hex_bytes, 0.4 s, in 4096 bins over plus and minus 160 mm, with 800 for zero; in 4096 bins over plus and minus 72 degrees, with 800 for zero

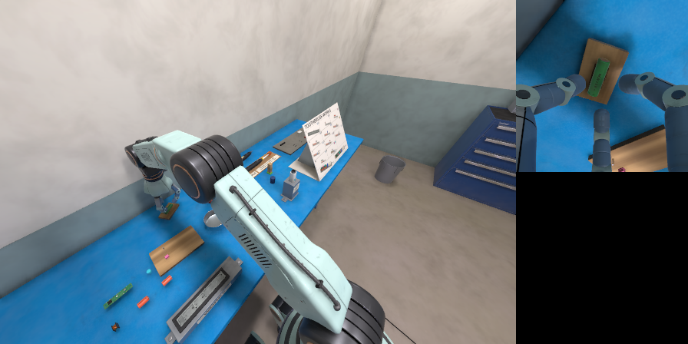R -375 552 460, -6 100 3, 93 7 -37, 38, tips 0 -27 147, 24 14 146, -24 13 147. Base. Camera 610, 0 64 77, 100 0 0

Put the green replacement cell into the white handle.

8238149587E37F4802D1C8008367F77CE7E67ED8387EA7EC800800800
